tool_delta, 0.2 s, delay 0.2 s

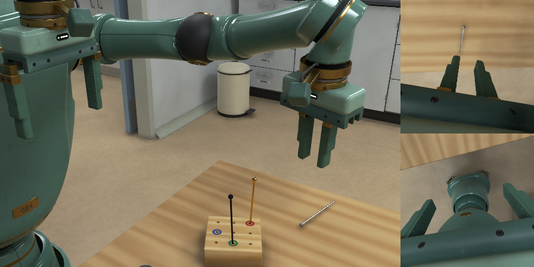R -192 221 559, 0 100 0, -55 0 -83, 110. L 170 315 610, 0 100 8, -66 -6 75, 25. Camera 430, -1 41 91, 100 2 0

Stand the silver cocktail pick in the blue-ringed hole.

R500500500 L491495531503467496507
